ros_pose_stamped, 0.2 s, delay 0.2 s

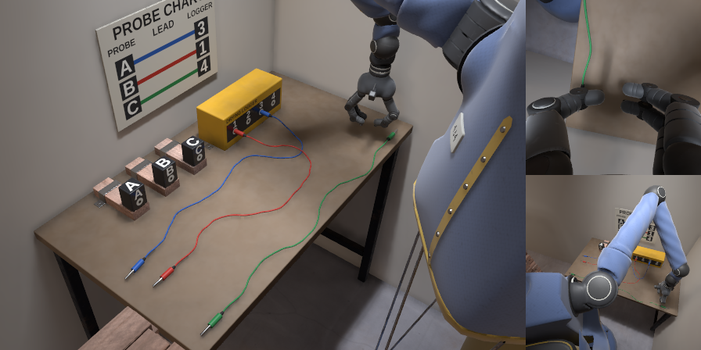R 168 -683 57, 2 1 -100, 93 -36 1, 25, tips 0 -25 158, 15 23 160, -15 23 160. Base. Camera 446 630 979, 3 -75 -66, -100 -5 1
pose: {position: {x: 0.1683, y: -0.6834, z: 0.0571}, orientation: {x: -0.824, y: -0.566, z: -0.010, w: 0.001}}
gripper: {position: 0.0248}
thumb: {thumb_x: 0.0000, thumb_y: -0.0245, thumb_z: 0.1583}
index: {index_x: 0.0152, index_y: 0.0227, index_z: 0.1602}
middle: {middle_x: -0.0152, middle_y: 0.0228, middle_z: 0.1598}
base: {forward: 0.0000, left: 0.0000, turn_left: 0.000}

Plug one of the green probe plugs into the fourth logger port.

pose: {position: {x: 0.0993, y: -0.6778, z: 0.0462}, orientation: {x: -0.881, y: -0.473, z: -0.009, w: 0.001}}
gripper: {position: 0.0253}
thumb: {thumb_x: 0.0000, thumb_y: -0.0244, thumb_z: 0.1584}
index: {index_x: 0.0152, index_y: 0.0232, index_z: 0.1602}
middle: {middle_x: -0.0152, middle_y: 0.0234, middle_z: 0.1600}
